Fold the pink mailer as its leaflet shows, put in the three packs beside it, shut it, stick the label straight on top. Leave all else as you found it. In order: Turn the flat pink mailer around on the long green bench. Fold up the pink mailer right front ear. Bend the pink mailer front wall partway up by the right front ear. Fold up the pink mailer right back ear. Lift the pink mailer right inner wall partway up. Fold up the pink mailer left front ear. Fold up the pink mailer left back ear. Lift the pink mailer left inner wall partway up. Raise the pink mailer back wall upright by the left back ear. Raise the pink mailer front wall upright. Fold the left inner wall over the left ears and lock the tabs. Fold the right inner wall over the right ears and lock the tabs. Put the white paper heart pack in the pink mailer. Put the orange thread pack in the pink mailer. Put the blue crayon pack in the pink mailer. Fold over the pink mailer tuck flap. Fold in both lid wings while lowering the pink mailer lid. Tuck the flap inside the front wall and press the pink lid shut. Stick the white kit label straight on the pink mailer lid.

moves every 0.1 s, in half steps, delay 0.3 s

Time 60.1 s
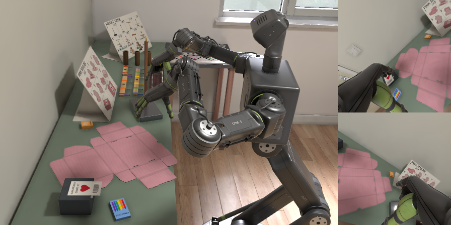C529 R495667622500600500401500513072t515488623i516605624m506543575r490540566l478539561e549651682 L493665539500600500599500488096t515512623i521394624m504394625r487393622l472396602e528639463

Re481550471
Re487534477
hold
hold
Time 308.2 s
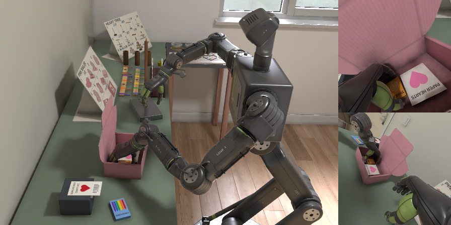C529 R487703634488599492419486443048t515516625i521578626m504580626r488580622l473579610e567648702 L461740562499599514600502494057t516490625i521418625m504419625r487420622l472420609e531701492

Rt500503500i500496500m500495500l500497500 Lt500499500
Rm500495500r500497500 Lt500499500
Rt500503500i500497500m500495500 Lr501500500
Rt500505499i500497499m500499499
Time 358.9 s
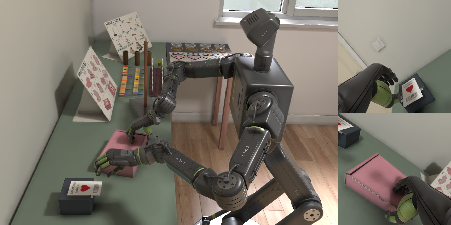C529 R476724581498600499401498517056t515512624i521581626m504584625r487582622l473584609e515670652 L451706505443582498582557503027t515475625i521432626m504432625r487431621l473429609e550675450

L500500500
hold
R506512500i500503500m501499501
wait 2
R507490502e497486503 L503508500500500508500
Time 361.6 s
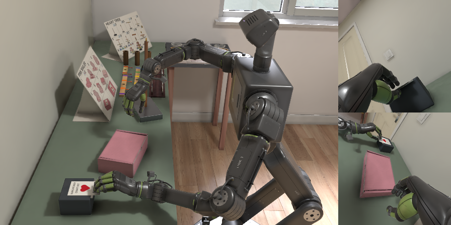C529 R469706618500600500432500426032t516524624i521571625m504571625r488571622l473573609e539653688 L445726505410542496542591502004t515464625i521445626m504445626r487442622l473440609e554699463

R498494513500488500500i500500501m500499500 L501492499t500491497i499505498m501502498r500507500l500508500
Rm500499500 L499482499t501485494i499507497m501504498
Ri500499500 L497470500t502481492i499508496m501504498r501503499
L496458498r501504498
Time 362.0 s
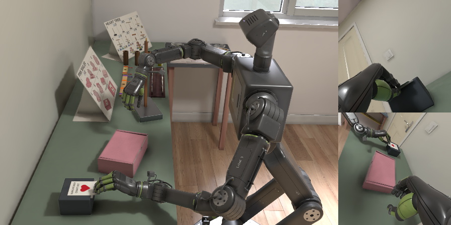C529 R468703625500600499447500415029t516526624i521570625m504571625r488570622l473572609e540654689 L445726505410542496542591501000t515462625i521449626m503448626r487449622l472446609e554699463

L493450498t502481493i499508497m500504498e493476490
L492442500m500505498
L486434500
L483430499
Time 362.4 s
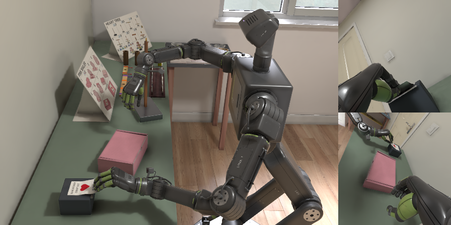C529 R468703625500600500448500415030t515524624i521569625m504569625r488570622l473572609e540654689 L444719505410542496542591502000t515461624i521451625m505449625r488454621l473451609e553696461

R503498500 L485436498
L487452498
L493474498
hold
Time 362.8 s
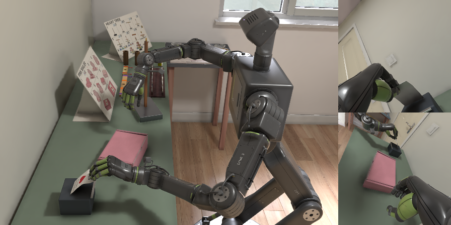C529 R468704625500600500448500415030t515524624i521569625m504569625r488570622l473572609e540653689 L440704505409542496542591501000t515460624i520451625m504449625r488454621l473451609e551691459

hold
hold
hold
Li500508497m500506497
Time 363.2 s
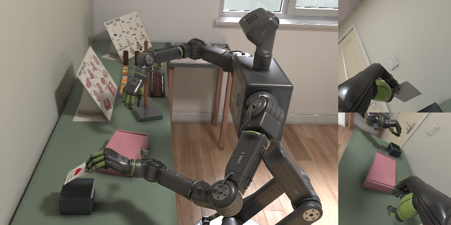C529 R468703625500600500448500415030t515524624i521569625m504569625r488570622l473572609e540653689 L439701505409542496542591501000t515460624i520451625m504449625r488454621l473451609e551690458

hold
L503498500
hold
hold
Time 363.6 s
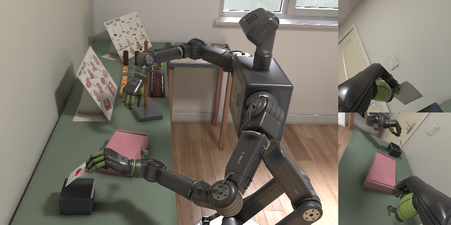C529 R468703625500600500448500415030t515524624i521569625m504569625r488570622l473572609e540653689 L439701505409542496542591501000t515460624i521451625m504449625r488454621l473451609e551690458

L512498522500502500500
L521498549500506500500e494506508
L530500576500510500500e490512515
L537498592500512500500e486520524
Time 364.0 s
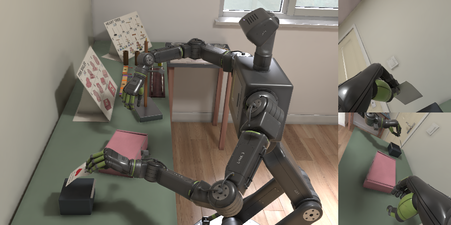C529 R468703625500600500448500415030t515524624i521569625m504569625r488570622l473572609e540653689 L439701505409542496542591501000t515460624i521451625m503449625r488455621l473451609e551691459

L539500598500512500500e486526529
L539500598500512500500e485526533
L539498598500512500500e483526538
L538498596500512500500e483526540
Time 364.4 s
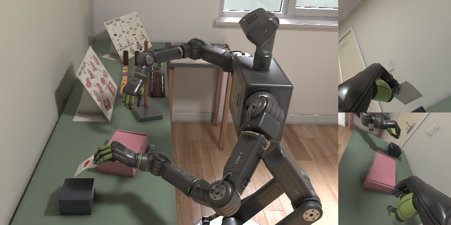C529 R468704625500600500448500415030t515524624i521569625m504569625r488570622l473572609e540654689 L446701522409542503542591498000t515460624i521451625m503449625r488455621l473451609e549694463

L536500595500512500500e484528545
L538500593500512500500t503482493i499507497m501507496e484526548
L536502595500512500500e483526552
L534506592500510500500e484528556
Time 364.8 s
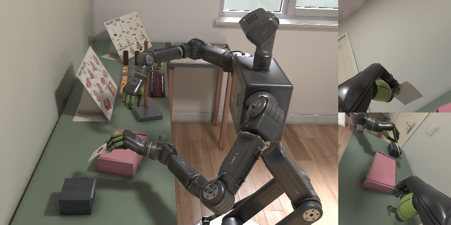C529 R468703625500600500448500415030t515524624i521569625m504569625r488570622l473572609e540653689 L454701544410542511542591495000t515460624i521451625m503449625r488455621l473451609e545700472

L528514586500506500500e487528562
L523518580e489526565
L517520569e492524559
L514520556e497520549
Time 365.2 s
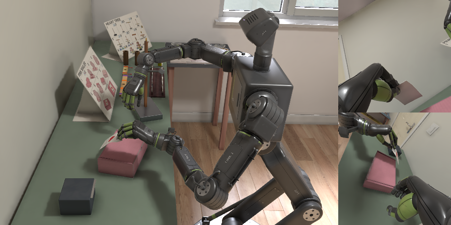C529 R468704625500600500448500415030t515524624i521569625m504569625r488570622l473572609e540654689 L462703567411542518541591491000t515460624i521451625m504449625r488455621l473451609e542706484

R499500490500498500500 L509520530e500512530
R495504483500496500500 L505520509501502499500
R491512473500494500500 L504520496502502496500
R490514469501492501500 L509520495500500494500
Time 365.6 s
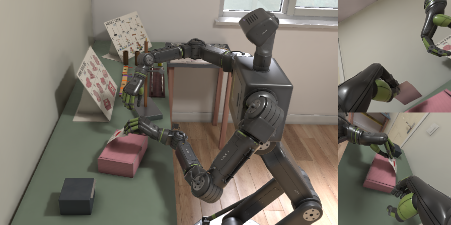C529 R468704625500600500448500415030t515524624i521569625m504569625r488570622l473572609e539654688 L465707579411542518541591491000t515460624i521451625m504449625r488455621l473451609e542711494

R488516467501490501500 L510518496497500491500
R490516469500490500500 L511516498497500491500
R488514467500492500500 L511516498499500490500
R487514468500492500500 L513518496498500489500
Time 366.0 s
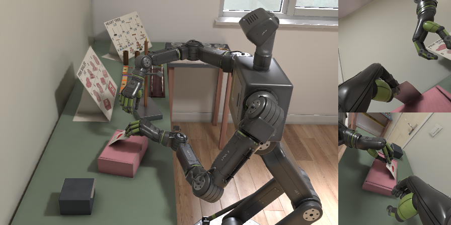C529 R465707620500600500452500412030t515524624i521569625m504569625r488570622l473572609e534656684 L466712579413545518544589491000t515460624i521451625m504449625r488455621l473451609e543712494

R488514467500492500500 L511518495498500489500
R490514469500492500500 L510516496498500489500
R490512474500492503500 L509512497499500490500
R494508481500494503500 L506508497
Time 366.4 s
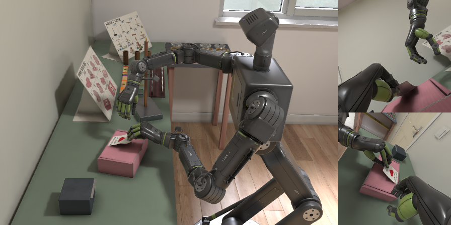C529 R462710613501600500458500409030t515524624i521569625m504569625r488570622l473572609e529658679 L469717578417552517551585489000t515460624i521451625m504449625r488455621l473451609e545712493

R499502490 L504504499500500497500i500506498m501507496
hold
hold
L501498499
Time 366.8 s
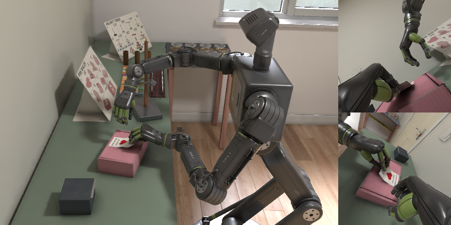C529 R460713608500600500463500407030t515524624i521569625m504569625r488570622l473572609e526660675 L470720578420557517556582488000t515460624i521451625m504449625r488455621l473451609e546713493

hold
hold
hold
L502496496
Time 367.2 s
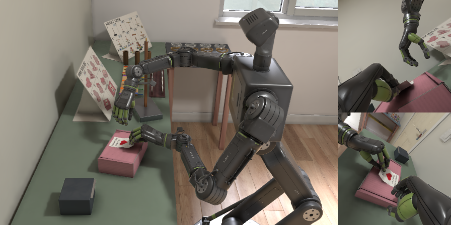C529 R460713608500600500463500407030t515524624i521569625m504569625r488570622l473572609e526660675 L470720578420558517556582488000t515460624i522450626m504449625r488455621l473451609e546713493

hold
hold
L501498499
hold
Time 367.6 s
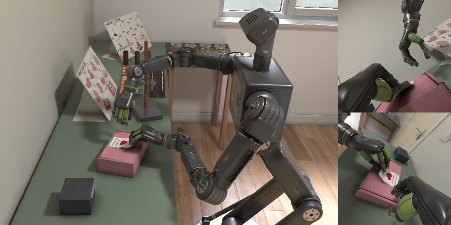C529 R460713608500600500463500407030t515524624i521569625m504569625r488570622l473572609e526660675 L470720578420558517556582488000t515460624i522450626m504449625r488455621l473451609e546713493

R500500492500498500500 L506498500
R498502477500496500500 L511498503500498500500
R494504462500494500500e478500471 L511498503
R492504447500490500500e469498458
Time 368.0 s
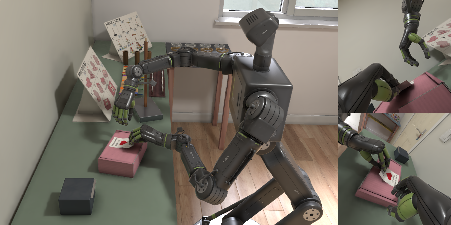C529 R459713608500600500463500407030t515524624i521569625m504569625r488570622l473572609e526660675 L470720578420558517556582488000t515460624i522450626m504449625r488455621l473451609e546713493

R489506442500488500500 Le494498500
R489506442500488500500
R492508445500490500500
R493512446500492500500
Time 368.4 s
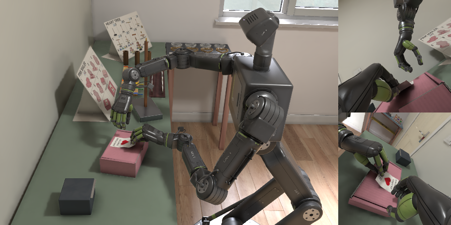C529 R457715598500600500470500405030t515524624i521569625m504569625r488570622l473572609e521660667 L471720578420558516557582489000t515460624i522450626m504449625r488455621l473451609e546713494

R493518454501494501500
R494524467501496501500
R498526477 L503498500
R499524482
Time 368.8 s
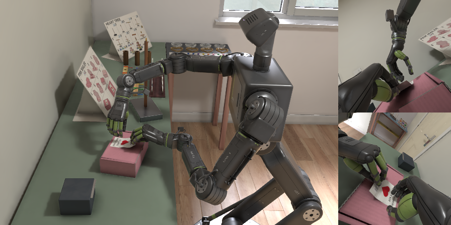C529 R455718587500600500476500403030t515524624i521569625m504569625r488570622l473572609e516663657 L471720578420558516557582489000t515460624i522450626m504449625r488455621l473451609e546713494

R500518486
R500512492
R502512496500500500500 Lt501491497i499503499m500504498
Ri500505501 Lt500501500i500501500m500501500
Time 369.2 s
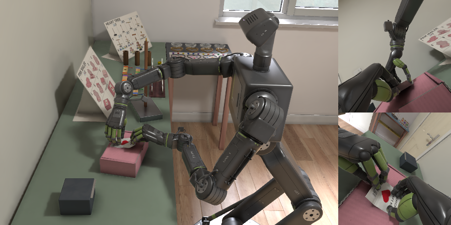C529 R454723583500600500476500403029t515524624i521566624m504569625r488570622l473572609e515665653 L471720578420558516557582489000t515460624i522450626m504449625r488455621l473451609e546713494

Ri500503501 Lt500502500i500498500m500498500r500498500l500498500
Rt500507499i500499500m500500501 Lt500504500i500494501m500495500r500495500l500495500
Rt500513498i500495499m500498500 Lt500510500i501485500m500488500r500488501l499488500
Rt501517496i500493498m500497499 Lt500513499i501480499m500487500r500483502l499485501
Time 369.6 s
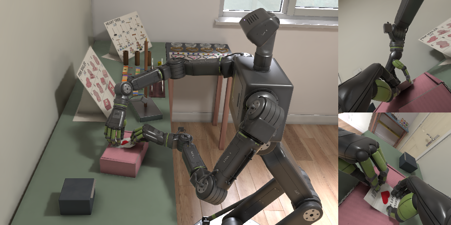C529 R454723582500600500476500403030t516523624i521567625m504568624r488570622l473572609e514666652 L472720578420558516556582489000t515462625i521450626m504449625r488454621l473450609e546713494

R504510502t500511498i500496499 Lt500513499i500489498r500487500l500489500
Rt500501500i500500501m500501501 Lt500510499i499495499m500496501r500491500l500492500
Rt499487504i500509503m500506503
Rt499486503i500510503m499508503 Lt499504500l500498500
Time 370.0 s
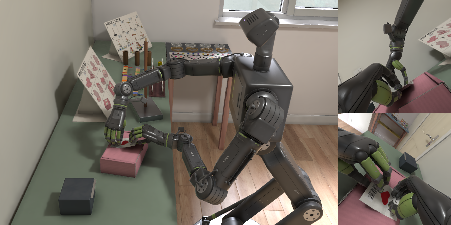C529 R454724582500600499477499403010t516538621i521562623m504564623r488570622l473572609e514666652 L471720578420558516557582489025t516475624i522434625m504435625r488438621l472435609e546713494

Rt499487502i500511502m499508503 Lt499502500r500499500
Rt499489501i500510501m499507502 Lt499500500
Rt499491501i500509501m500506502 Lt499498500
Rt499492501 Lm500499500
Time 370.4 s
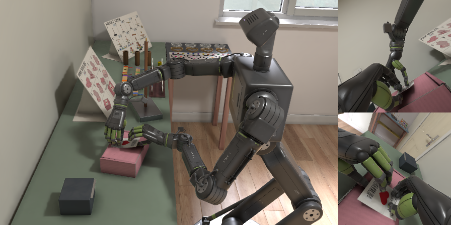C529 R454723582500600499476499403025t516528624i521567625m504568625r488570622l473572609e514666652 L471720578420557516556582489029t515479624i521434625m504435626r488435621l472432609e545713494

Rm500506502 Lt499497501
Rt499494501 Lt500497501
Ri501504501
Ri501503501 Lt500497500
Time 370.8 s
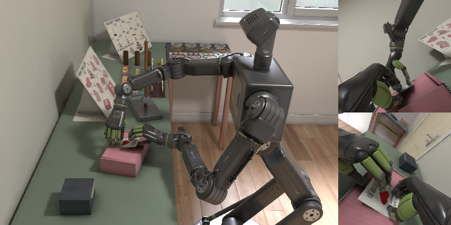C529 R454723582500600499476499403032t515524624i521572625m504569625r488570622l473572609e514666652 L472720578420558516556582489027t515477624i521434625m504435626r488435621l472432609e546713494

Rt499496501i501502501m500505502
Ri500501500
Rt499498501
Ri500501500m500504502
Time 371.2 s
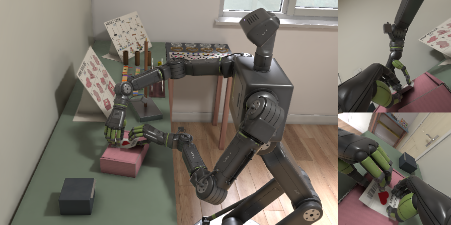C529 R453723582500600499476499403034t515522624i521572626m504570625r488570622l473572609e514666652 L472720578420558516557582489024t515474625i521434625m504434626r488435621l472432609e546713494

Ri500499500
Rt499499501i500497500
Rt499499500 L507498496
Rt499500500i500498499m500503501 L517500489t499500500
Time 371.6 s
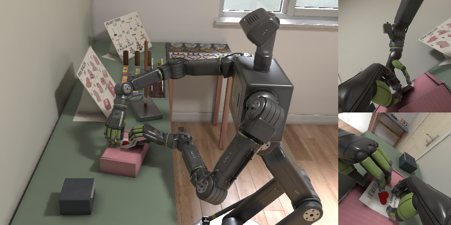C529 R453723582500600500476500403034t515522625i521572626m504570626r488570622l473572609e514666652 L472720578420558516557582489024t515473624i521434625m504434626r488435621l472432609e546713494

R504510502 L526502484
R504502504t497500500i500499500 L532502484
R508496503 L529496478t499501500
R518490499 L518488464t499500500e510490464
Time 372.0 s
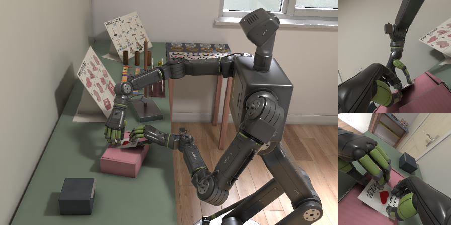C529 R454723582500600500477500403032t517523625i521570625m504570625r488570622l473572609e514666652 L474720576420557516556582489023t515473625i521434625m504434626r488435621l472432609e547714492

R527486497t500501500m500500501 L509482445t500499500e507478446
R530488497m500498500 L507476428e514470433
R528498495t501502500m500497499 L508474418e521464423
R524512497 L509472413e524458420
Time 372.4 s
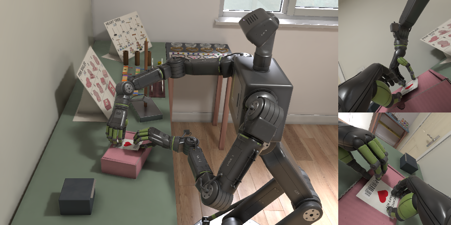C529 R457721582500600500476500403033t514523625i521569626m504573627r488570622l473572609e515665655 L478718567420558516557582489023t514473625i521434625m504434626r488435621l472432609e550712484

R517518498m500498499 L507474422e524458431
R511516498t501500499 L506480442e520466448
R510510499 L505488465e512478469
R508504500 L502496485
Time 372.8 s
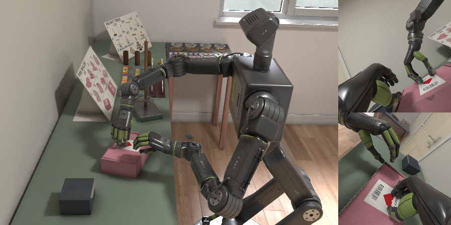C529 R461723581500600500476500403031t514524625i521569626m504570625r488570622l473572609e516665657 L479713551420558516557582489023t515472625i521434625m504434626r488435621l472432609e555703467

R513496502
R520490501t501501500m500501500
R526486498e502488511
R528490495e502486511
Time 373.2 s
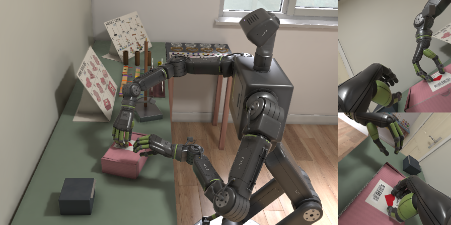C529 R463723580500600500476500403030t515524624i521569626m504569625r488570622l473572609e517665658 L479712546420558516557582489023t515472625i521434625m504434626r488435621l472432609e557700463

R528498495
R524510497 L501498501
R517516498
R511516498
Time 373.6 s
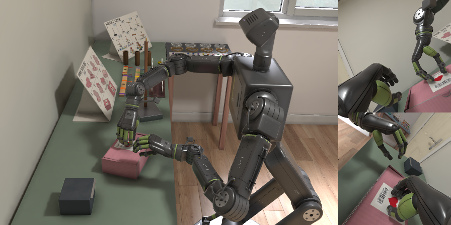C529 R468722579500600500477500403030t515525624i521569626m504570625r488570622l473572609e518663661 L479712546420558516557582489023t515472625i521434625m504434626r488435621l472432609e557700463

R507508502
R507498502i500501500
R504494502
Ri500501500
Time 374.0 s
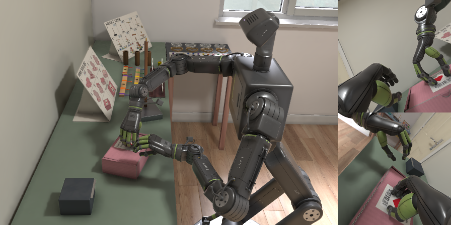C529 R470723579500600500476500403030t515525624i521568625m504569625r488570622l473572609e518664662 L479711546420558516557582489023t515472625i521434625m504434626r488435621l472432609e557700463

hold
R503496500
hold
hold
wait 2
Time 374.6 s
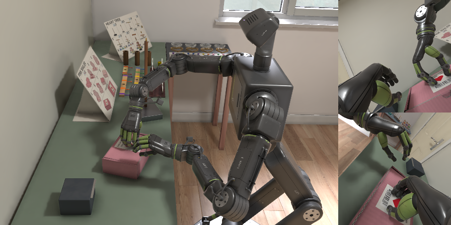C529 R471723579500600500477500403030t515525624i521570626m504570625r488570622l473572609e518663662 L479711546420558516557582489023t515472625i521434625m504434626r488435621l472432609e557700463

L503498503
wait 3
R503478506
R502460517500504500500
R504454543500512500500
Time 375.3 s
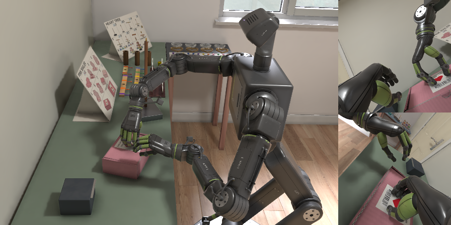C529 R471723579500600500476500403030t515525624i521570626m504570625r488570622l473572609e518663662 L479711547420558516557582489023t515472625i521434625m504434626r488435621l472432609e557700463

R509460568500518500500
R509464582500520500500e542474565
R510466584500522500500e543474561
R510466584500522500500e548476560
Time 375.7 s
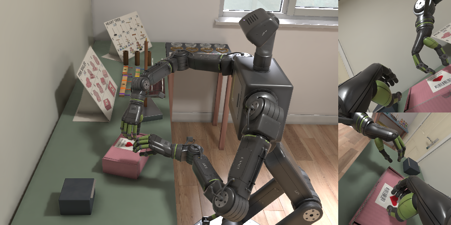C529 R472715587500600500469500405030t515525624i521570626m504570625r488570622l473572609e522659670 L479711546420558516557582489023t515472625i521434625m504434626r488435621l472432609e557700463

R510468584501522499500e548480554 L501500499
R509466582501522499500
R510468578500520500500
R508472564500518500500
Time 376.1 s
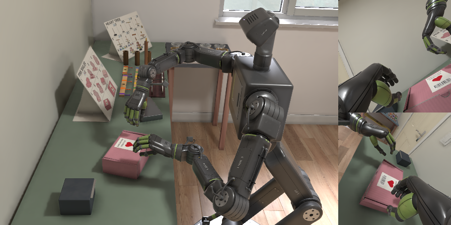C529 R473707605500600500454500411030t515525624i521570626m504570625r488570622l473572609e533654683 L479712547420558516557582489023t515472625i521434625m504434626r488435621l472432609e557701463

R505482547501512499500
R502490523500506500500
R501494504500502500500
hold
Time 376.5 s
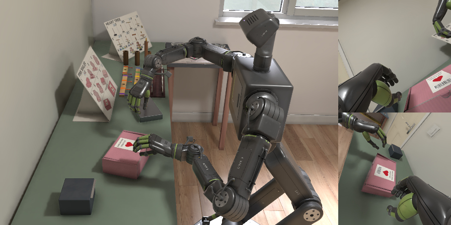C529 R475702620500600500443500418030t515525624i521570626m504570625r488570622l473572609e542652691 L479711547420558516557582489023t515472625i521434625m504434626r488435621l472432609e556701463

R501498499
R502500496
R502506479500496500500
R503512456500490500500
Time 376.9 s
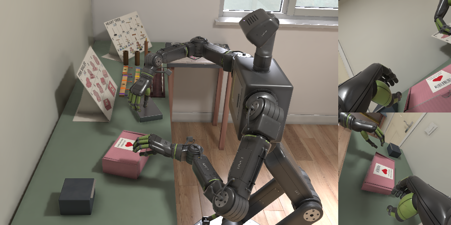C529 R475702620500600500442500419030t515525624i521570626m504570625r488570622l473572609e543651691 L479712547420558516557582489023t515472625i521434625m504434626r488435621l472432609e556701463

R504520434500486500500
R506524418500484500500e452504460
R506526412501484501500
R506524415501484501500
